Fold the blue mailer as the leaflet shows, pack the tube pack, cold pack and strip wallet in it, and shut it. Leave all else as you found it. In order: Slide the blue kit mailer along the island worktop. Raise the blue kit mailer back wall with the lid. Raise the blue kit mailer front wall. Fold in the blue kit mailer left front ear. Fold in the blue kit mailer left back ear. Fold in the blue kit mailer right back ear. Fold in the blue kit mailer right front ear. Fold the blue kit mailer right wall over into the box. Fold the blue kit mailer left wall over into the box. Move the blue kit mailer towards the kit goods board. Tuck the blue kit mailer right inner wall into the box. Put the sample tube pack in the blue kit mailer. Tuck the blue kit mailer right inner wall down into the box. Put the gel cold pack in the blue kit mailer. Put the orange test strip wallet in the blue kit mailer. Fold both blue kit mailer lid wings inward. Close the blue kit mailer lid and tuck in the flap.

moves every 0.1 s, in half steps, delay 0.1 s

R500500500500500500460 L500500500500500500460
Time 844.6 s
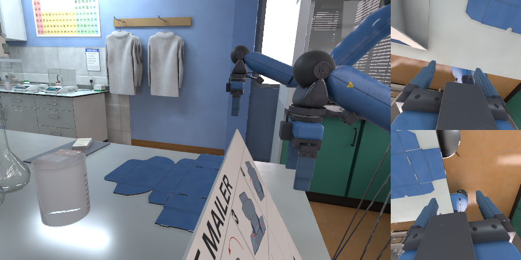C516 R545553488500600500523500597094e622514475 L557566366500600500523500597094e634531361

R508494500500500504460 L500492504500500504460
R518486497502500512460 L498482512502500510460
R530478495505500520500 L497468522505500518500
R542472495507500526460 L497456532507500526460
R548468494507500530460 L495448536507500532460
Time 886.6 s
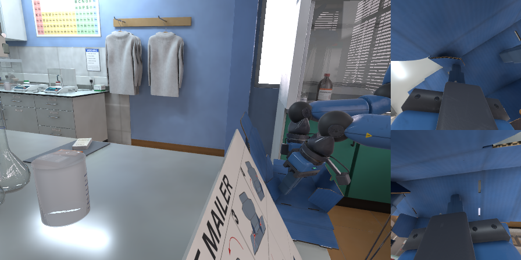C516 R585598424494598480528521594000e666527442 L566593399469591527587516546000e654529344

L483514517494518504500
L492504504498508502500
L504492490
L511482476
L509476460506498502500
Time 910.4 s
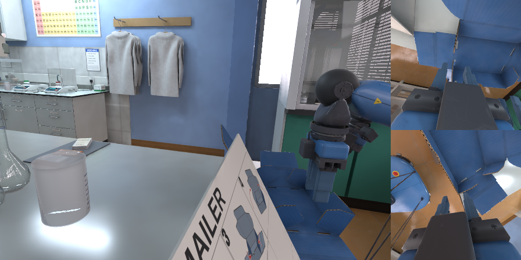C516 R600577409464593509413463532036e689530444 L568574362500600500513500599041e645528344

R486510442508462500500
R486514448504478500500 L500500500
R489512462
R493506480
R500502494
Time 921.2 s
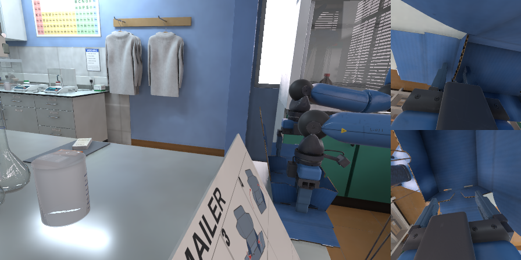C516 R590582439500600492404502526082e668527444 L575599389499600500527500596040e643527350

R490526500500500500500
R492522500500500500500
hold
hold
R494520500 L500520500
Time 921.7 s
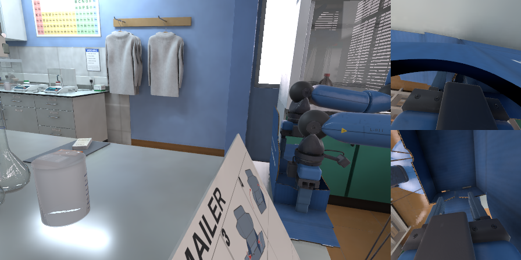C516 R589584439497600493404499527058e669527444 L575599389499600500527500596040e643527350

R494516500 L500516500
R494514500 L500514500
R494512500 L500510500
R496508500 L498506500
R496506500 L498502500500500500500
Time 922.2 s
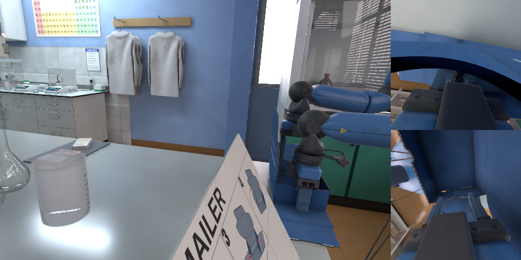C516 R589583439498600493404500527059e669528444 L575599389500600500527500596040e643528350

hold
hold
hold
R498508500500500500500 L500502500500498500500
R496508500502500502500 L498500500
R496508500502500504500
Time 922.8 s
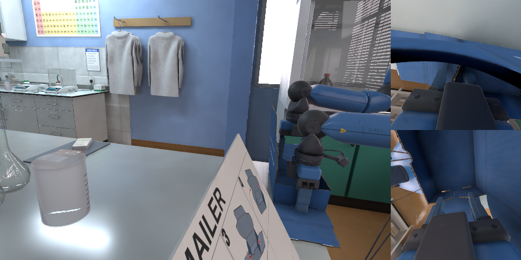C516 R588583439498600493404499527059e669527444 L575598389500600500526500597041e644528350

L498500502500500500460
R498508500
R498508500500500500500
hold
L498502500
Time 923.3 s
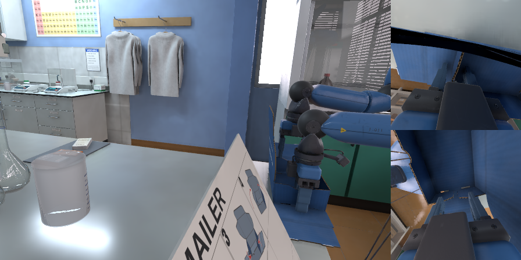C516 R587583439496600494404497527060e670528444 L575598389499600500526500597041e644528350

hold
hold
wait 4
L500504500
L498508500
L498512500498500500500
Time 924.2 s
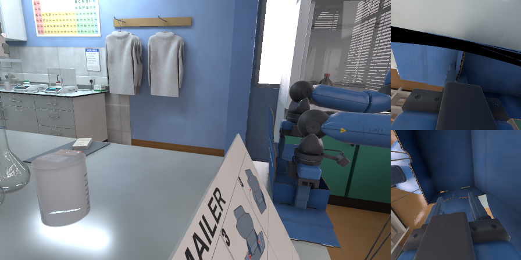C516 R587583439495600494404497527059e670528444 L575598389499600500526500597007e644528350

L498518498496500500500
L498522498
L498524498
hold
L498524496
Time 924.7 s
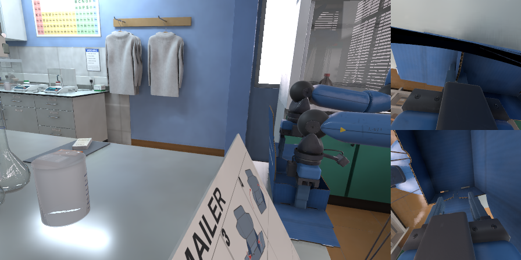C516 R587583439495600494404497527059e669527444 L575598389499600499526501597007e643527350

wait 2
R500492502
R502476502498502500496
R506468502496516504500
R512470502496532506500
R522478501494546508500
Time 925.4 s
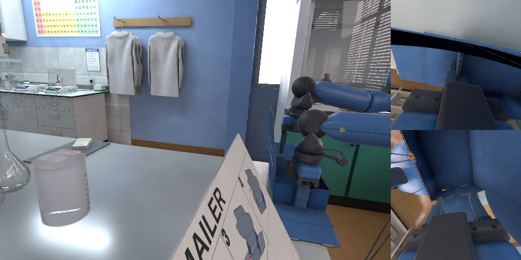C516 R589578440492599493406495535057e674528444 L575598389499600499526501597007e643527350

R528486501492554512500
R530492501492558514500
R528494501492560512500
R530498505486558510500
R532504509482556509500
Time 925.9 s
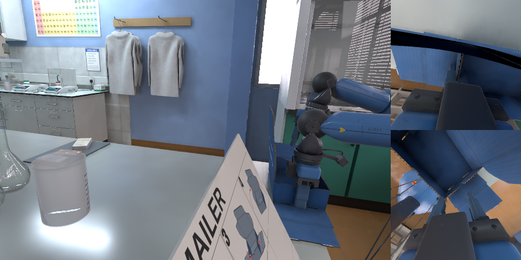C516 R597574440478597494434489574055e688530444 L575598389499600499526501597007e643527350

R535510515478556507500
R535514521474556505500
R535514523472554505500
R533518525474552505500
R529536533474548505500
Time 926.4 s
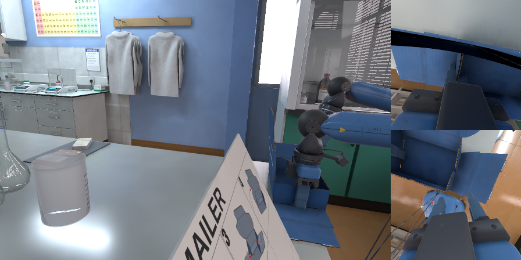C516 R609576445465593488486508599055e710527441 L575598389499600499526501597007e643527350

R526554543474542505500
R520570553474534505500
R512580558478526507500
R506582558480522507500
R498572550480520509500 L498524496496500500500
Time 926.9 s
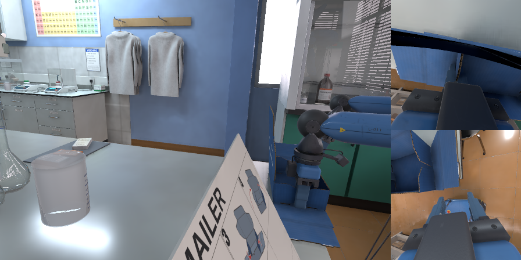C516 R616593458454586479518532593055e710526432 L575598389499600499526501597007e643527350

R475538529481516519500
R452506510483514525500
R450494502487510522500
R460494499491508518500
R476496499494506510500
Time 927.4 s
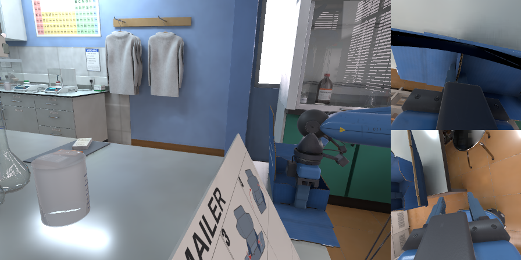C516 R609600463438574474522549584055e704528433 L575598389499600499526501597007e643527350

hold
hold
hold
R496492488496500504500
R497482476492502506500
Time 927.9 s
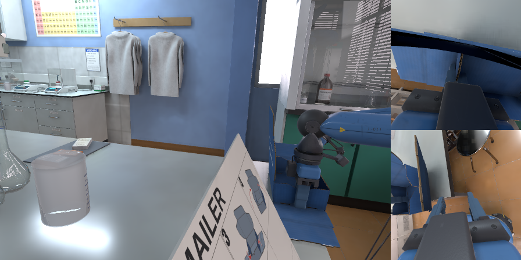C516 R607599463433569473522553582055e703528433 L575598389499600499526501597007e643527350

R497472470490502504500
R493464464488498502500
R485460465492494496500
R481460469496492488500
R479460473507490482500
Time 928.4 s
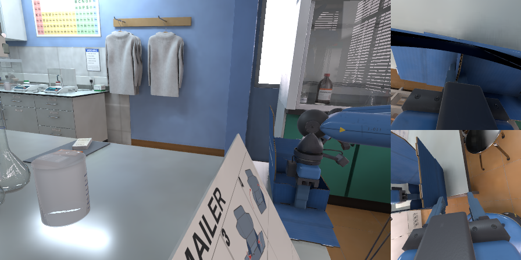C516 R605588453434567466520559578055e708527432 L575599389499600499526501597007e643527350

R479462475517490479500
R477470475519492479500
R477480473515492481500
R475490471507492484500
R475498471503492484500
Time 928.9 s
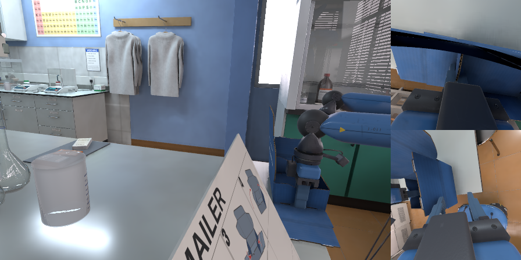C516 R601581446449581472523544587055e706528438 L575599389499600499526501597007e643527350

R475502473499492484500
R477502477496494486500 L500524496
R483502483496496492500
hold
hold
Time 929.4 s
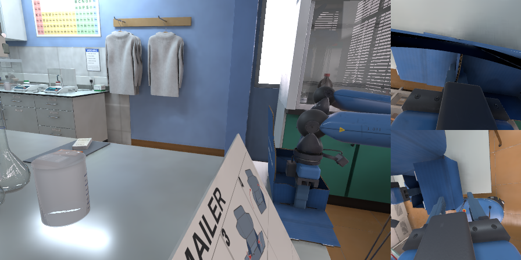C516 R597580441460586469523542588054e698529442 L575599389499600499526501597007e643527350

R496504498
R494506498
R490510492498498498500
R483516485498496494500
R477520481498496494500
R475524479500498494500
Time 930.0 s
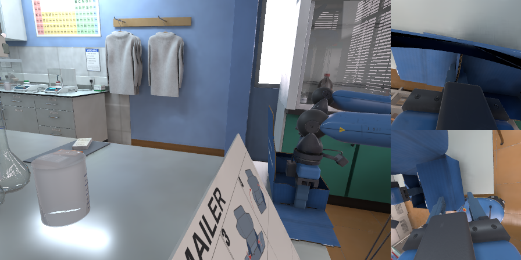C516 R595582440462587468522542588055e695529443 L575599389499600499526501597007e643527350

R479530481508498494500
R486532486514498494500
R492532492522500491500
R496530498530500487493
R496528504534498487500
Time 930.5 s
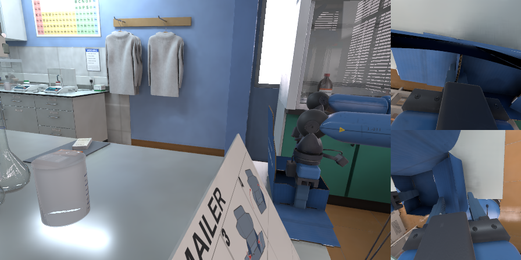C516 R592588436468592475523532592055e689530444 L575599389499600499526501597007e643527350

R498526508534498487485
R498524508534500487500
R498522508531500485500
R498518506528500487500
R498514504522500489500
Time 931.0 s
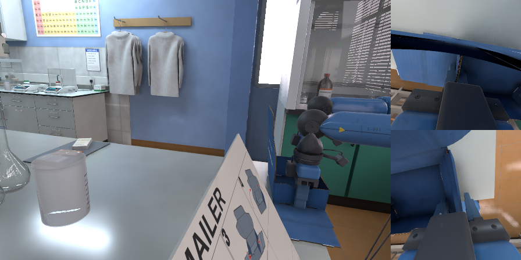C516 R592594437481598504524500597040e682529443 L575599389499600499526501597007e643527350

R498510502
hold
hold
R496502500
R496502500500500500460
R496502502
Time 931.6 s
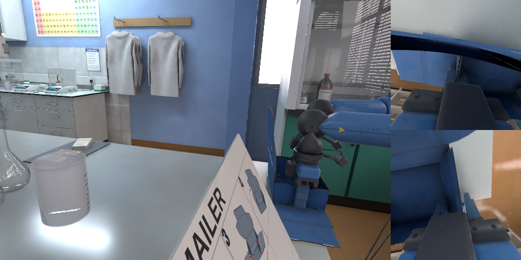C516 R592596437485598514524490597040e678529442 L575599389499600499526501597007e643527350

R496502506496500500500
R496502506
R496500506496498500500
hold
hold
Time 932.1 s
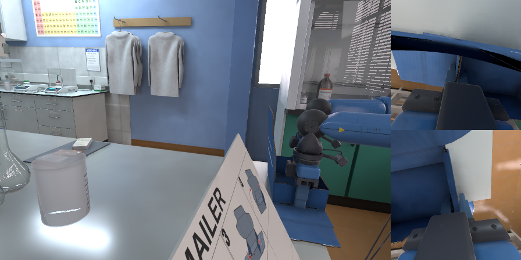C516 R592595439484598510523494597014e679529443 L574599389499600499526501597007e643527350

hold
R496502500504500498500
R496502500510500498500
R498502502514500496500
R498502504520500495500
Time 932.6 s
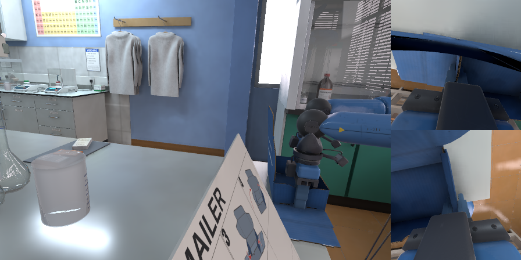C516 R592595439485598512524492597014e679529443 L574599389499600499526501597007e643527350

R498504504528500493500
R498504506530498493500
R498506506528498493500
R498506504522500493500
hold
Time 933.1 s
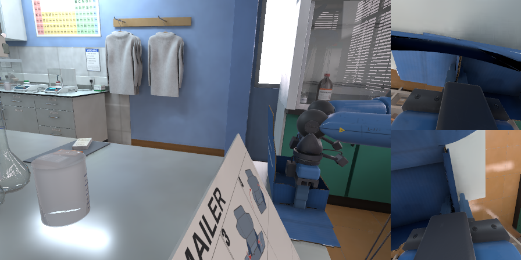C516 R592595439488596524524479595021e676529441 L574599389499600499526501597007e643527350

R498506502508498498500
R498506500500498500500
R496504498490498502500
R496504494480498505500
R496504494480500505500
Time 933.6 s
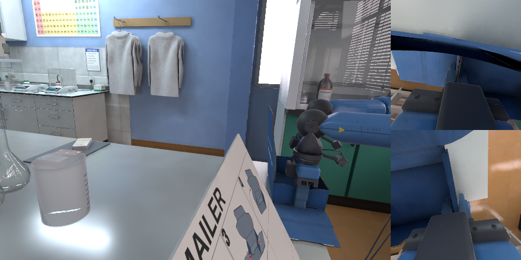C516 R592595439485598514523489597016e678529442 L574599389499600499526501597007e643527350

R496504496484500503500
hold
R496502500500500500500
hold
hold
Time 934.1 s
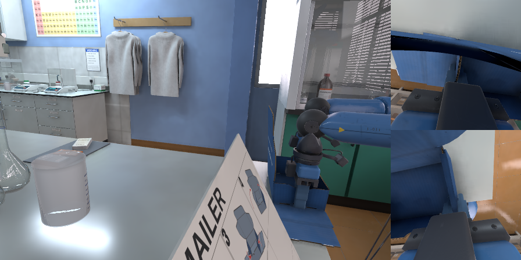C516 R592595438483598504524500597013e681529443 L574599389499600499526501597007e643527350

L502518496500498500500
L500510494
L500504494500498500500
L498498496502496498540
L498498496502498498540
L500498498500500500540
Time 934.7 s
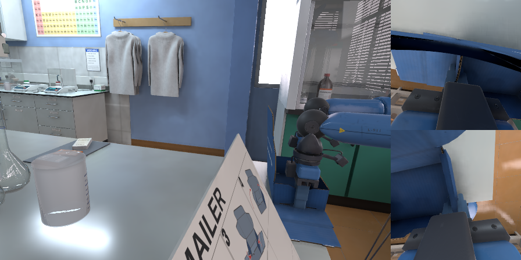C516 R591595438483599504523500597013e680529443 L574598389500600500525500597007e643528350

L500498498500500500540
L500498498500500500540
L500500500500500500535
hold
hold
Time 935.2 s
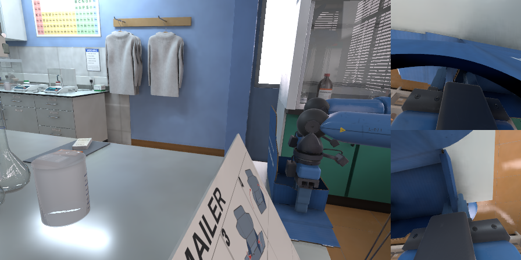C516 R591595438483598504524500597013e680529443 L574598388500600500524500597047e643528350

hold
hold
hold
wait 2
L500496500
L500486500
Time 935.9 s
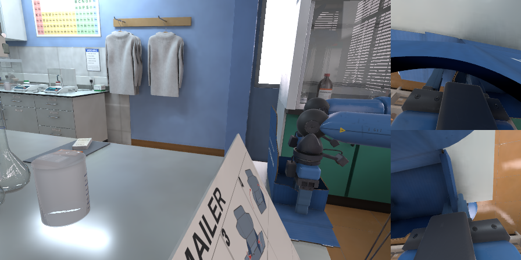C516 R591595438483598504524500597013e681529443 L574598388500600500524500597055e643528350

L500460500
R502502500 L502434500
R506502498 L504418496502500502500
R510504498500502500500 L507418484504500506500
R512504496 L520450453513500520500
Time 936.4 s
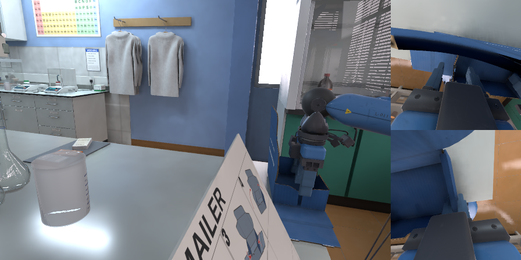C516 R592595438483598504525500597013e681529443 L575580387497600502525499597055e647528348

R512504496500502498500 L533488423521500535500
R510504496 L541512411523500541500
R510504496500502500500 L539526413524500543500
L535546423521498541500
L532564435519496539500
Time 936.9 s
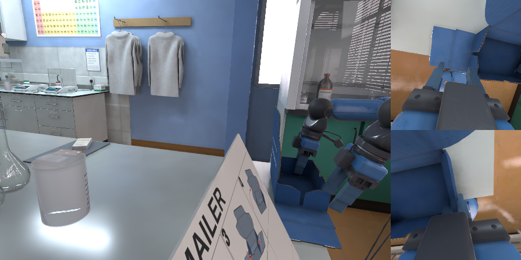C516 R594595437483598505526500596013e683529444 L583582367466592522527487595055e676528336

L526578445515494533500
L520586455511494526500
L513592468507496516500
L501590480
L482564495504498508500
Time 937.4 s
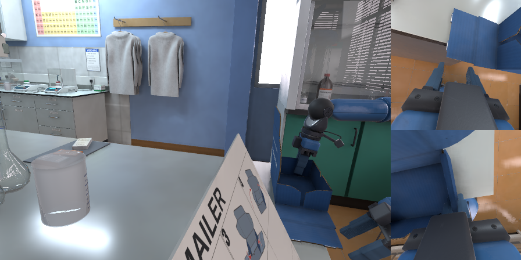C516 R594595437483598505526500597013e683529444 L588605355446578530527482595055e693524342

L466534505506496512500
L462512507506496514500
L468500507506498512500
L482498505504498506500
hold
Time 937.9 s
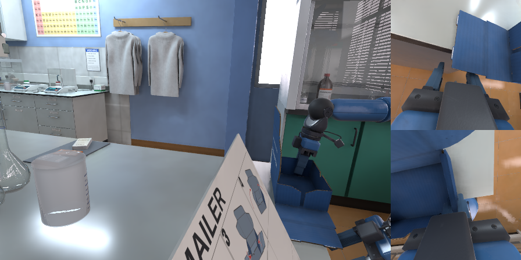C516 R594595437483598505526500597013e683529444 L580611356437571533527479594055e684526342

hold
hold
L498486498504500494500
L496472498508502486500
L498466500513504480500
L500464502519504475500
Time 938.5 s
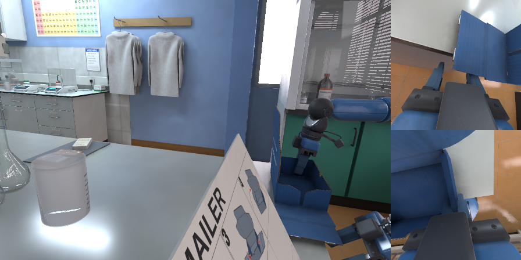C516 R594595437483598505527500596013e683529444 L580608356441572536526475593056e684527343

L500460510525506473500
L503456520527508475500
L503454528525508479500
L503452532521506481500
L503452536516506485500
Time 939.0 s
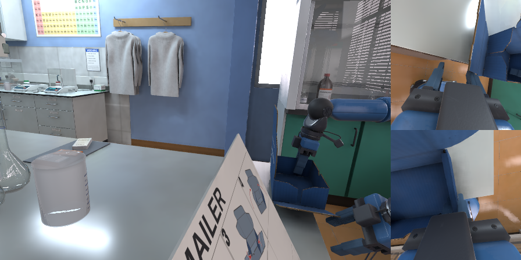C516 R594595437483598504528501596013e683529444 L581596361462574556523449583055e677528344

L503452538510504490500
L503452538498504494500
L501452538488504496500
L499458538484504499500
R502504502 L499468538482504499500
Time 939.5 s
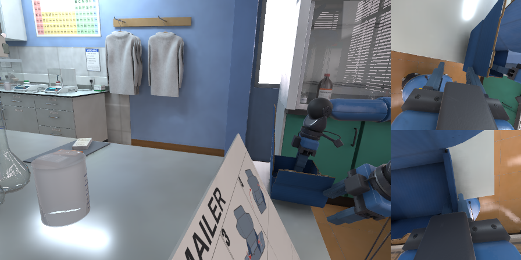C516 R594595437483598502528503596014e683529444 L582584371470578555522450583055e679528340

L499480540486504496500
L497490542492504492500
L497500540494506486500
L493506540497508484500
L493514542500506486500
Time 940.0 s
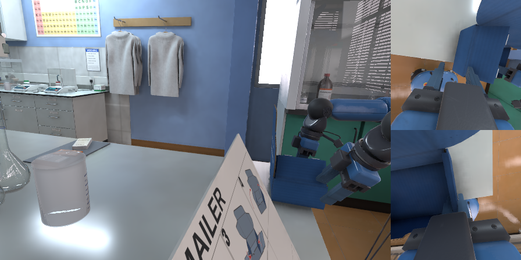C516 R594595438482598504528501596013e683529444 L582580379476585546524459588054e675528338

L495522536498504490500
L497526530496504494500
L497530524492502498500
L498532514480500501500
L498528506468500503493
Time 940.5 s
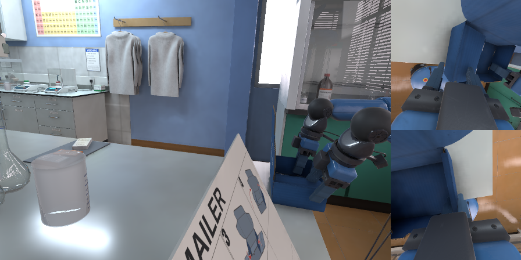C516 R594595437483598505527500596013e683529444 L581587388485590542524463589056e665529339

L498524498464502505500
L498524492462502505485
L498524492462500503500
L498522492464500503500
L498518494468500503500
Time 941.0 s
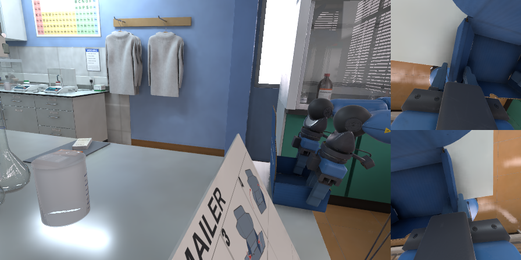C516 R594595437483598505527500596013e683529444 L581593388481598510526496596041e659530341

L500514496476500501500
L500508498486500500500
hold
hold
L498502498504500498460
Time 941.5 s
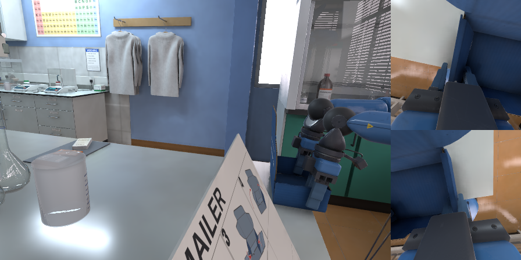C516 R594595437483598505527500596013e683529443 L580595387480598495526510596041e656530343

L498500496506502498500
hold
L498498498502500500500
L498500496
hold
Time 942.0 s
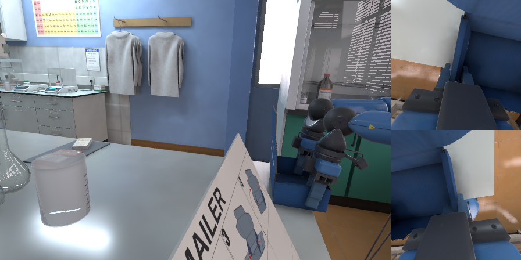C516 R594595437483598505527500596013e683529443 L580595387481598499527506596024e657530343

L498506498490500502500
L498502502486500502500
L498502500482500505500
L498502498476500507500
L498502498474500507500
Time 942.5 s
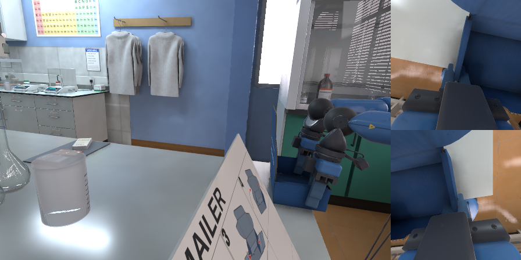C516 R594595437483598505527500596013e683529444 L580595386480598494527512596016e656529343

L498504498472500507500
L498504498478500505500
L498504498484500505500
L500504500490500502500
L500504502498500500500
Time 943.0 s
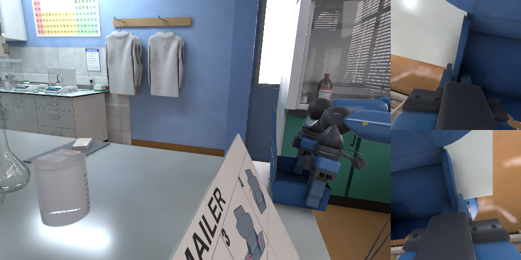C516 R594595438483598505527500596013e683529444 L580595385477596484527522594021e655529345

L500504506512500496500
L502504508522500493500
L502504508522500493500
L500502506518498495500
L498500504510498498500
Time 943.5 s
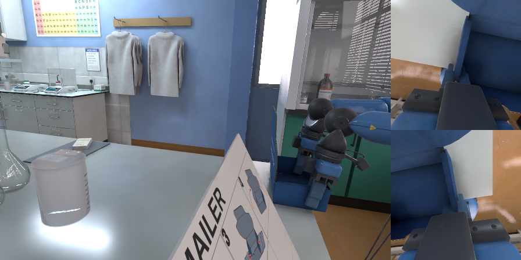C516 R594595437483598505527500596013e683529444 L580595387483598503527502596014e658530342

hold
hold
R500488498 L498486502
R500472498 L498472504
R496462506 L492460512502500500500
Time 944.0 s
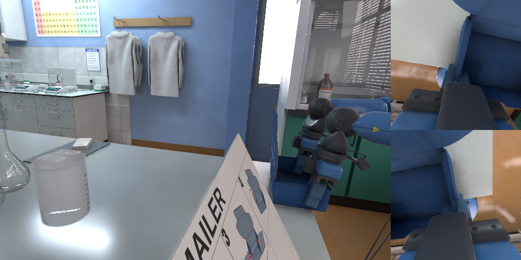C516 R594595437483598505527500596013e683529444 L580594387483598504527501596013e658530342

R491460516500500500500 L485458523502502500500
R479470533500502500500 L471470539502504500500
R472486547500504500500 L460486555502506500500
R466494553500506500500 L454492564500506500500
R466496555500506500500 L452494564502506500500
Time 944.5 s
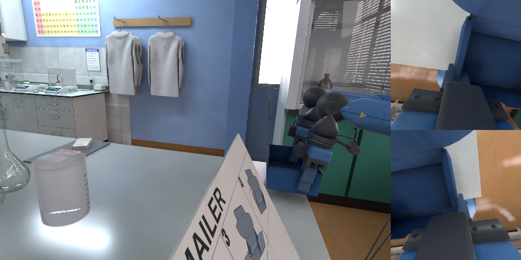C516 R591587444484598506530500595013e680529444 L575587394484599505530500595013e651529347

R466494555500506500500 L454494564502506502500
R468494553500506500500 L456492562502506502500
R468492553500506500500 L456492562502506502500
R470492551500506500500 L456492560502506502500
R473494541 L464494549502504502500
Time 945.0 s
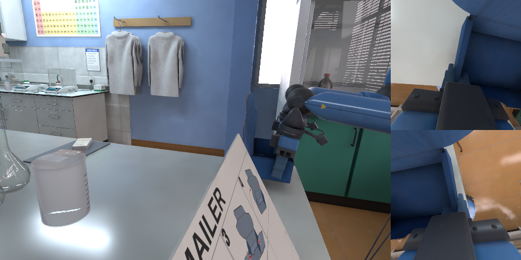C516 R581586461484599506537500593013e668527447 L562585413484599505537501593013e633523362

R481496529500502500500 L473496537502502502500
R490498514 L487496520
L496496508502500502500
hold
hold
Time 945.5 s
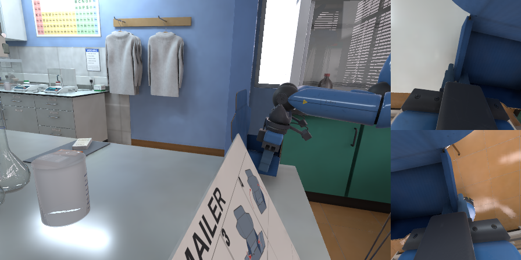C516 R578586467484599507539500592013e666526449 L557585419484599506540501592013e629520365

hold
B500499501
B500496503
R500498498 B500493506
B500490508
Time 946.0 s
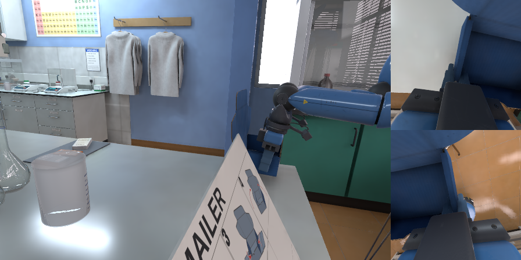C516 R577585467484598507539500592013e666526449 L557585419484599506539501592013e629520366

B500487511
B500484513
B500481515
B500479517
B500476520
